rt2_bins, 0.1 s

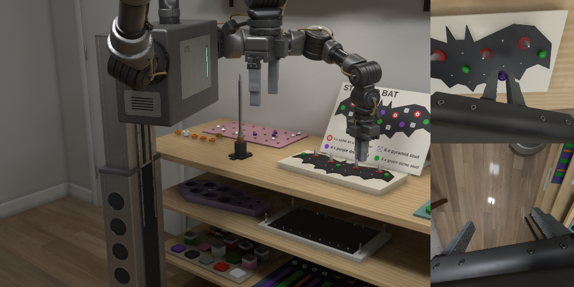R 477 -417 450, 0 0 -100, 0 100 0, 110. L 588 335 87, -1 0 -100, 79 -62 -1, 17. Base. Camera 804 -1465 679, -37 88 -29, 92 38 -2

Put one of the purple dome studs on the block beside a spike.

0 128 128 128 128 128 128 0 129 127 125 128 128 128 255 128 128 128
